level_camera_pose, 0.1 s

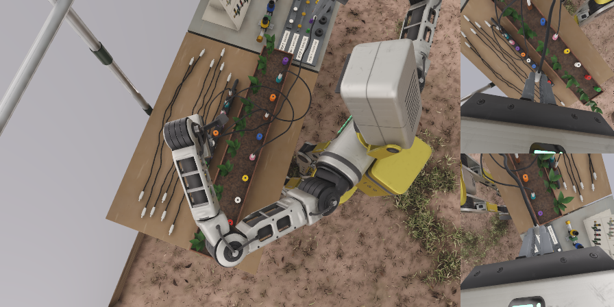R 293 774 635, -28 93 -24, -86 -13 50, 11. L -66 756 192, 20 97 17, 26 12 -96, 11. Base. Camera 1135, 0 98 20, 100 0 0
R573694409472593476414487550011 L483689298520597517526512404011 B500500500

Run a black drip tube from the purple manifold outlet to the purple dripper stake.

R573694409472593476414487550000 L483689298520597517526512404000
